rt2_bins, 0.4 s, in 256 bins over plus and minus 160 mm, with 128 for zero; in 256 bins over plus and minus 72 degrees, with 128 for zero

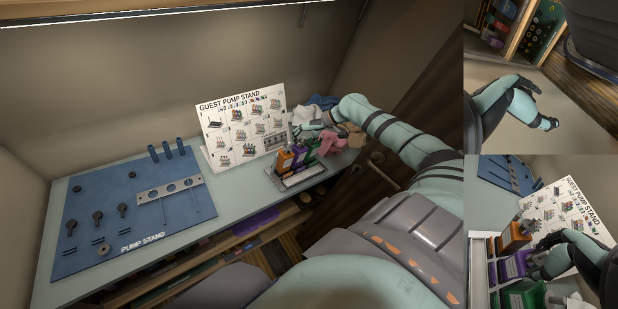R 374 -566 980, 0 0 -100, 83 56 0, 43, tips 13 12 105, 20 67 105, 5 67 105. L 23 325 612, -48 23 -85, -86 5 50, 39, tips 13 -4 104, 12 -75 105, 6 -36 62. Base. Head -31 46. Camera 74 -44 1482, 57 -36 -74, -52 -85 1

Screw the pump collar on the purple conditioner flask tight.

0 129 128 128 128 128 211 119 128 128 128 128 128 128 128 128 128 128 128 128 128 128 128 131 128 128 128 128 128 128 128 128 128 128 128 128 128 128
